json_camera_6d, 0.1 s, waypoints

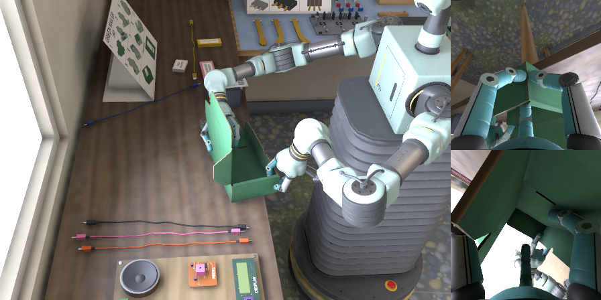R -2 -11 1521, 13 95 -28, 97 -7 22, 79, tips 0 -48 146, 40 23 147, -41 24 147. L 157 102 1429, -33 61 72, -2 76 -65, 6, tips 0 14 142, 9 -3 142, -8 -5 142. Base. Camera 1892, 3 -72 -69
{"right": {"position": [-0.002, -0.011, 1.521], "rotation": [-0.194, 0.306, 0.932, 0.972, -0.067, 0.224], "gripper": 0.079, "thumb": [0.000, -0.048, 0.146], "index": [0.040, 0.023, 0.147], "middle": [-0.041, 0.024, 0.147]}, "left": {"position": [0.157, 0.102, 1.429], "rotation": [0.943, 0.228, 0.241, -0.017, 0.759, -0.651], "gripper": 0.006, "thumb": [0.000, 0.014, 0.142], "index": [0.009, -0.003, 0.142], "middle": [-0.008, -0.005, 0.142]}, "base": [0.000, 0.000, 0.000]}

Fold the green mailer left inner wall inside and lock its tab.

{"right": {"position": [-0.003, 0.000, 1.534], "rotation": [-0.199, 0.316, 0.928, 0.972, -0.059, 0.229], "gripper": 0.108, "thumb": [0.000, -0.045, 0.146], "index": [0.088, 0.029, 0.136], "middle": [-0.042, 0.024, 0.147]}, "left": {"position": [0.157, 0.103, 1.431], "rotation": [0.955, 0.225, 0.194, -0.012, 0.682, -0.731], "gripper": 0.001, "thumb": [0.000, 0.007, 0.139], "index": [0.003, 0.000, 0.138], "middle": [0.000, 0.002, 0.136]}, "base": [0.000, 0.000, 0.000]}
